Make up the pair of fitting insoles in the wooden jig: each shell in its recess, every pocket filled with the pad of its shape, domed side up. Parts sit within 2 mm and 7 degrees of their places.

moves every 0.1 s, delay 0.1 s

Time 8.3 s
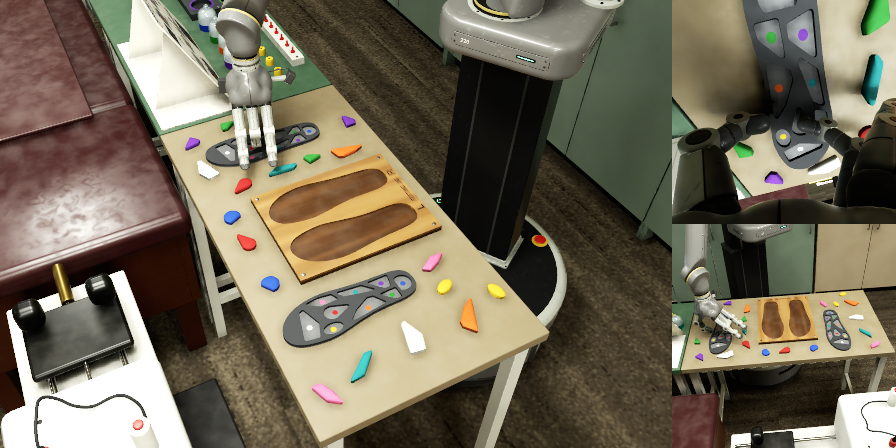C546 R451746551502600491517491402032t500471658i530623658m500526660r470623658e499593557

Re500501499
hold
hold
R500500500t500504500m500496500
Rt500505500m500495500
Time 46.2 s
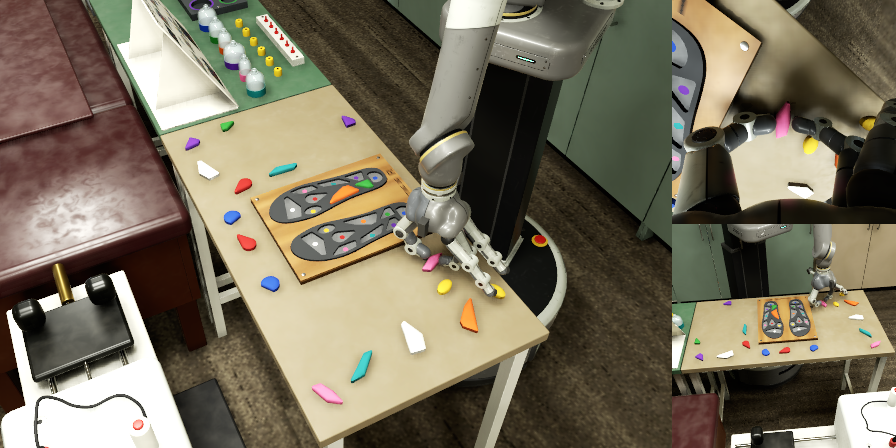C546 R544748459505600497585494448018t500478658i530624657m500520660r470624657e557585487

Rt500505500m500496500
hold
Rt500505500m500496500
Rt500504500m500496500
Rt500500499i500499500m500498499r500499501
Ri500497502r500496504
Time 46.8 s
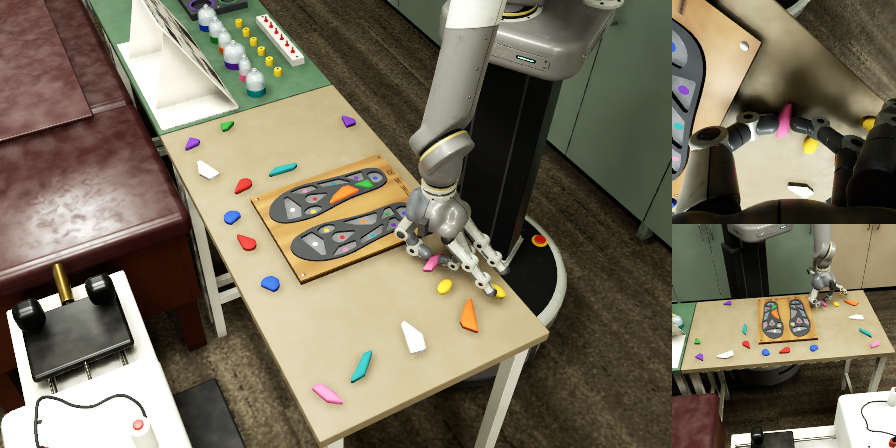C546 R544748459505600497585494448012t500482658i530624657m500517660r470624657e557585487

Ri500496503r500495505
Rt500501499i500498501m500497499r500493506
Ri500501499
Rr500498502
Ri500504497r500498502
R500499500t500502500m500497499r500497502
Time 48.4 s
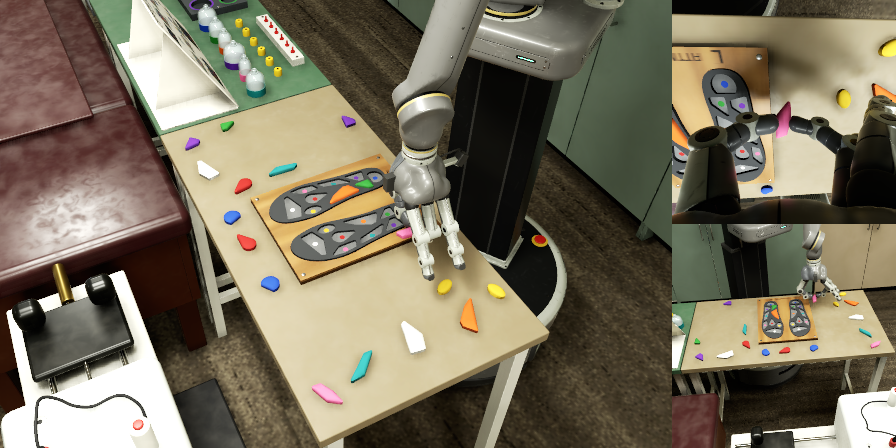C546 R532735467501600494534494406012t500481658i530614666m500516660r470609669e562575495

R475500519500542501500e504504495
R474500519500542501500e506506492
R474500518500541501500e507508490
R475500518501542501500e507510488
R475500518501542501500e508513486
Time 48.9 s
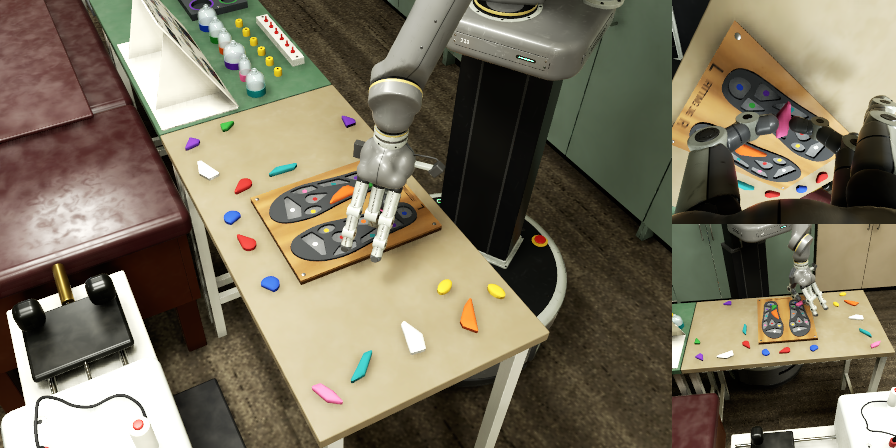C546 R519735477496600495462494408012t500481658i530614666m500516660r470606671e564578492

R475500519501542501500e508516484
R474500518501542501500e506518484
R473500518501542501500e503521483
R474500518501542500500e501523483
R474500518501542500500e497524484
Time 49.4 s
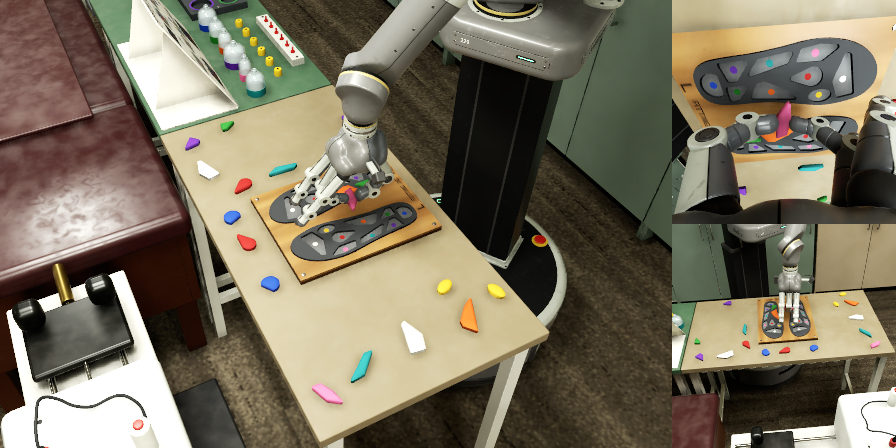C546 R503735488493600503404494473012t500481658i530614666m500516660r470606671e567587484

R474500519501542501500e494525485
R474500519501542501500e490525487
R474500519500542500500e486526489
R474501518500541500500
R476502516501536500500
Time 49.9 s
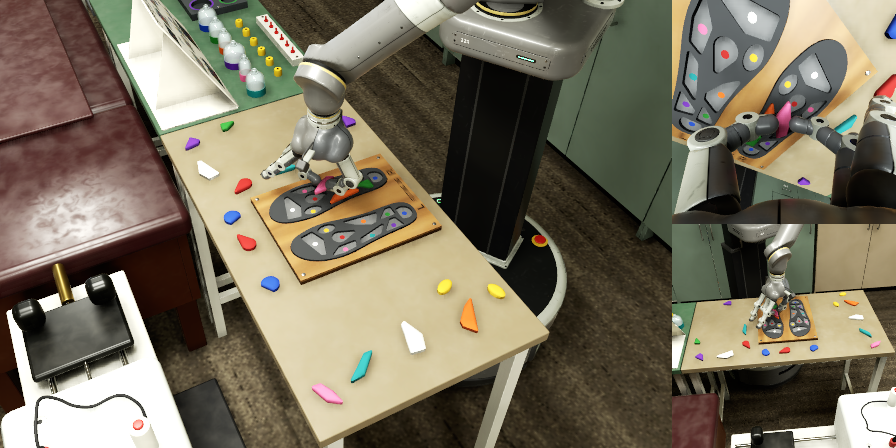C546 R489735498498600508415494552012t500481658i530614666m500516660r470606671e563601476

R481504514501530500500
R486508511500523500500
R491510507499515500500
R495511503500506500500
R499510501500501501500
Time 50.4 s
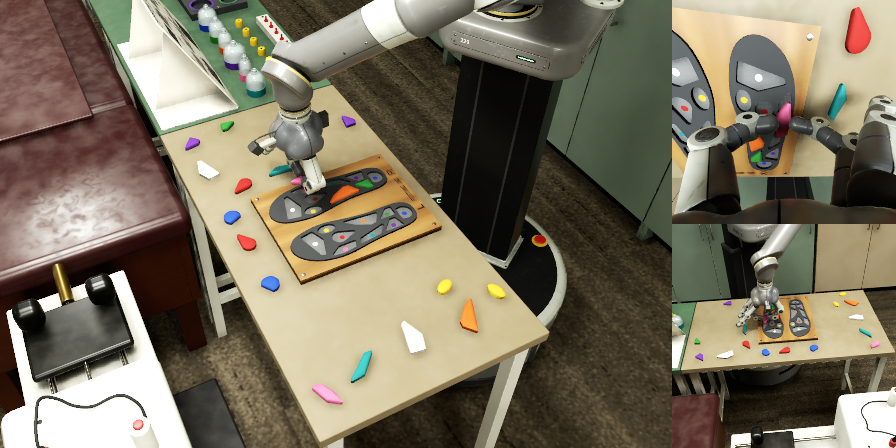C546 R480738505503600509451494587012t500481658i530614666m500516660r470606671e553611474

R500508500500500501500
R501505500
hold
R500501500
hold
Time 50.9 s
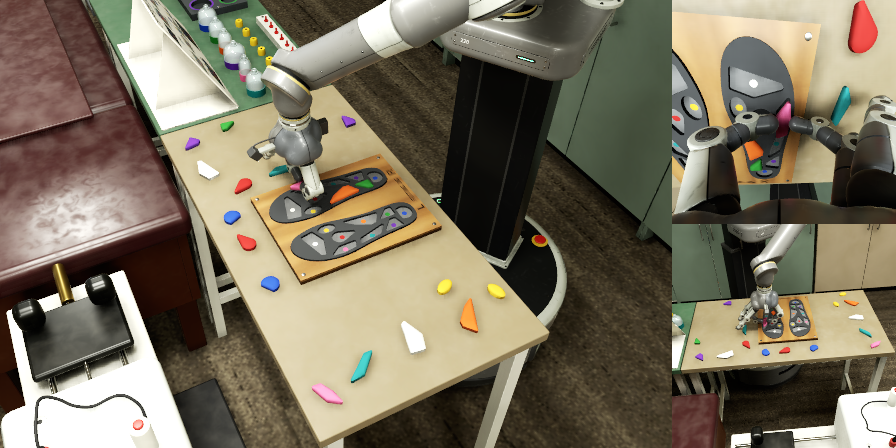C546 R479742505503600509454494588012t500481658i530614666m500516660r470606671e552614473

hold
hold
R500503500499500499500
R501506500
R500505501500501499500
R500503501
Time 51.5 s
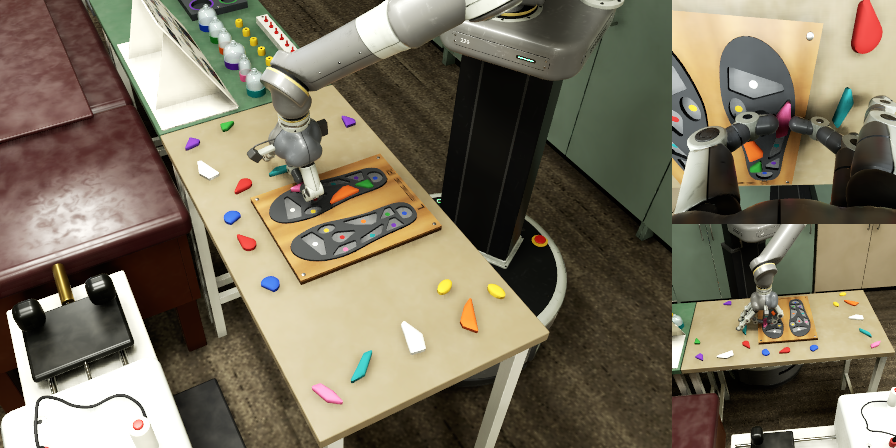C546 R479743505504600508454495588012t500481658i530614666m500516660r470606671e551615473

R499502500
R499502499499500501500
R500502500498500504500
R501501501497500506500t500502499m500497499
R501501500498500504500t500501500m500499500
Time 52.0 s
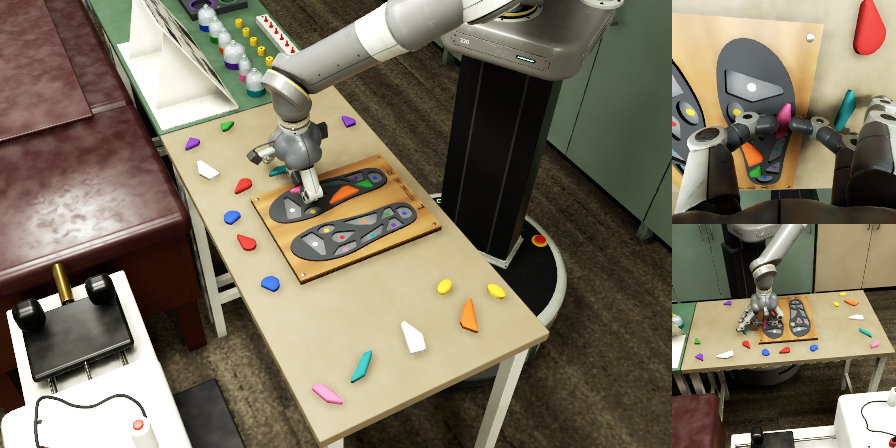C546 R479745505503600507454495589012t500481658i530614666m500516660r470606671e551615473

Rt500499500m500501500
R500500500t500497500m500502500
Rm500503500
Rt500497500
Ri500504497r500508495
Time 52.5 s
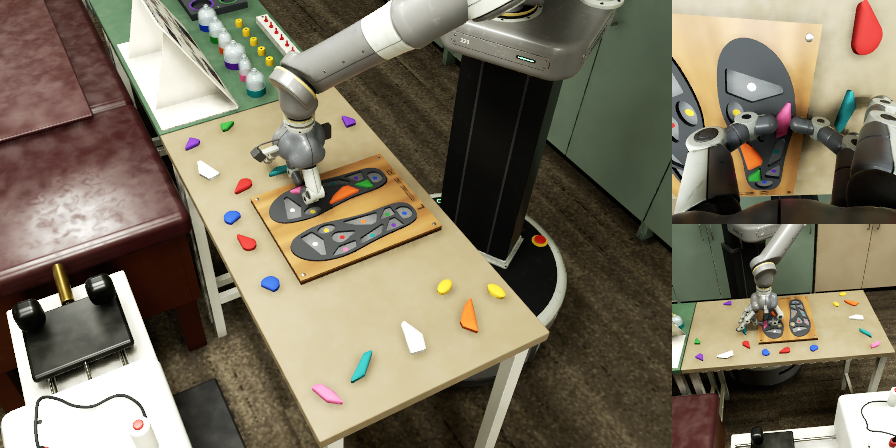C546 R479745505498600505455495589015t500479658i530614666m500518660r470606671e552614473

Ri500507494r500513491
Ri500506495r500513490
Ri500505496r500510492
Ri500505496r500507494
Ri500505496r500505496
